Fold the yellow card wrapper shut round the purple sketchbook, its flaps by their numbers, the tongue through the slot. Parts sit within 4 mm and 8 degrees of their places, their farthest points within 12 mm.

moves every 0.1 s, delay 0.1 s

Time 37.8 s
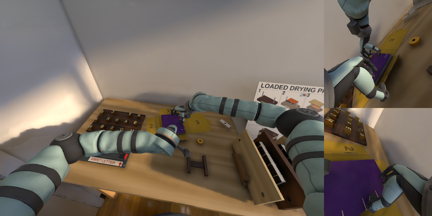C542 R523622361490599489439503579032t513510591i512571592m505537562e598560303 L514618328504599514475515404022t514485589i514437592m505463563e431580294 E492532

hold
Ri501495502
Ri501495501 Lt499498500
hold
L500501500t499499501
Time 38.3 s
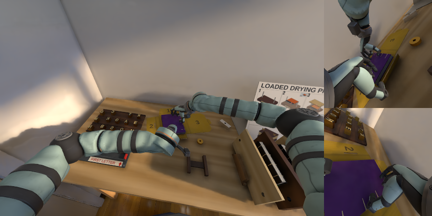C542 R523622360490599489439503579031t513510591i513569591m505537562e598560303 L514617327504599515475515404020t513483589i514437592m505463563e431580294 E492532

Ri500496502 L500498494
Ri500497502 L501499488501500499500t500501502
L501505484502500499500
R502504496 L501512484502500500500t501503501
Ri500499502 L501515490502500500500
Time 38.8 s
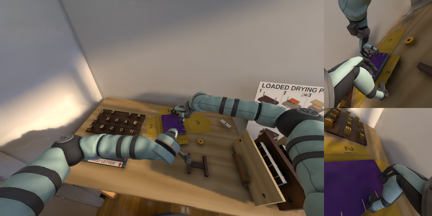C543 R523622360491599488439504579030t513510591i513567591m505537562e598560302 L514620321505598517475517405021t513483591i514437592m505463563e431584292 E492532

R502505496 L501514497502500499500
Ri499500502 L499509505
Ri499500502 L498504511
R501505496i499500502 L498500514e498492503
L498498514
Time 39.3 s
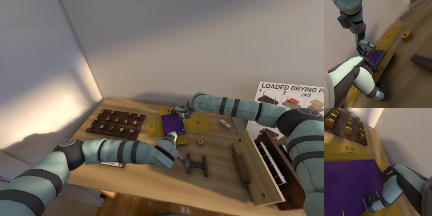C543 R524622359491599488439503579030t513510591i513568591m505537562e599560302 L514625325506598518475519405022t513485591i514437592m505463563e431585291 E492532

Ri499500502 L498494513501500500500
L498491512502500500500
L498488511503500499500
R501505496 L498487512
L497487513502500499500
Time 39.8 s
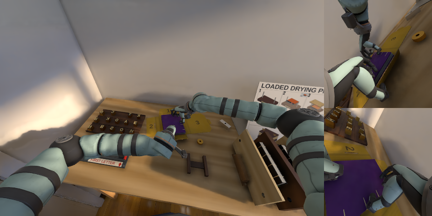C543 R524622359490599488439503579031t513510591i513569591m505537562e599560302 L513621332506598521475522406023t514486591i514437592m505463563e430582293 E492532

L497488514503500500500t500499499
L498490515503500500500
R501505496 L498493516
L497496516e499492503
L497500514e499494503
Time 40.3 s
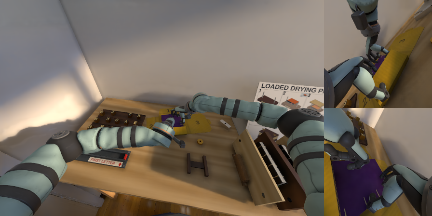C543 R524622359490599488439503579031t513510591i513570591m505537562e599560302 L512616340507597524475525407023t514486590i514437592m505463563e430578294 E492532

L498504511499500500500e501498501
L498506509e502500500
Ri500497503 L499507506498500500500
L499508502t498499500
L499507501499500500500
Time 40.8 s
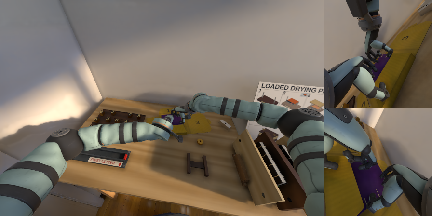C543 R524622359490599489439503579031t513510591i513570592m505537562e599560302 L512620345506597522475523406022t514485590i514437592m505463563e430577295 E492532

Ri500496502 L500505500
L500503500
Lt499500501
Ri500496501
Lt499501502
R500503499499499498500i500496501 L499503500
R501497504499498497500 L499504499
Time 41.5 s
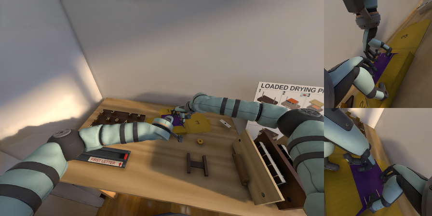C542 R524622359491599489439503579031t513510591i513569591m505537562e599560302 L512621345506598521475522406021t513484590i514437592m505463563e431578295 E492532

R501493513501497496500 L499505499t500502502
R501491526503495494500
R500493534504493492500i500502499
R500499538505493492500 Lt500503503
R500504538506493492500
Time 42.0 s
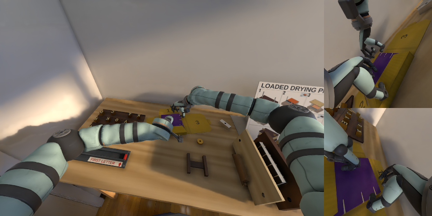C543 R525619372502600492432507573029t513510591i513567592m505537562e589560308 L512621345506598521475521406020t513483590i514437592m505463563e430578295 E492532

R501509533506494493500i500501499 Lt501504503
R501511524504495494500
R500511514503497496500i500501500 Lt501505503
R500509506
R500506502 Lt500506503
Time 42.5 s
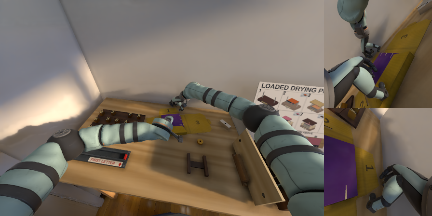C543 R526625385512599500427509567030t513510591i513568591m505537562e578565311 L512620344506598521475521406021t513483590i514437592m505463563e431578294 E492532

R500503500
hold
hold
R500501497 Lt501507503
R501501494500499500500
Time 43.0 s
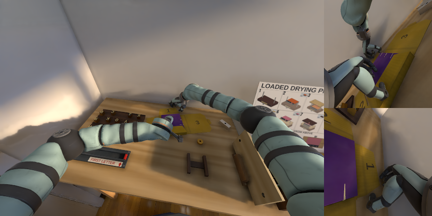C543 R526626386512599500427508568031t513510591i513569591m505537562e578566311 L512620345506598521475522406021t513484590i514437592m505463563e431578295 E492532

R501500493
R501500494 Lt501507502
hold
R499500497i501497500 Lt501507502
R499498497i501496500 Lt501507502
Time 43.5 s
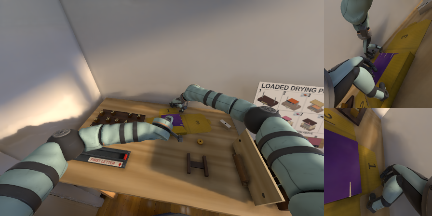C543 R526626384512599501426508567032t513510591i512572591m505537562e580565310 L512620345506598521475521406022t513484591i514437592m505463563e431577294 E492532

R499495498i501495500
R499492497 Lt501507502
R499490496i501494500
R499489494i501494499 Lt501507502
R500489493499500501500i501493499 Lt502507502
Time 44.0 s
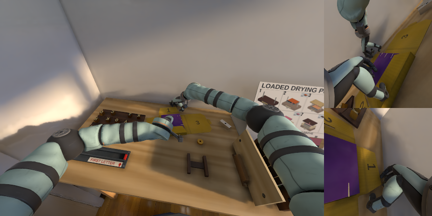C543 R526622383512599501427508567032t513510591i512572592m505537562e581563310 L512620344506598520475521406022t513485591i514437592m505463563e430577294 E492532

R500490491498501502500i501492499
R499491490498502502500i501492499e505493499 Lt502507501
R499493489497502502500e505493499
R499494489497501502500i502491498 Lt503506501
R500497492498501501500 Lt503505501
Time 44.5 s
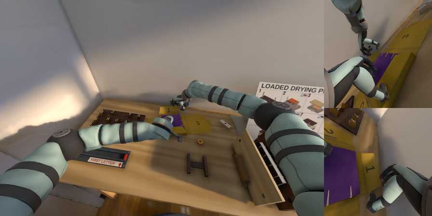C543 R526618379508600497429508570030t513510591i513568591m505537562e586559309 L512620344506598520475521406023t514486591i514437592m505463563e431577294 E492532

hold
hold
Lt503505500
Ri500497501
R501500500500499499500t500498501i500501504 Lt504505500
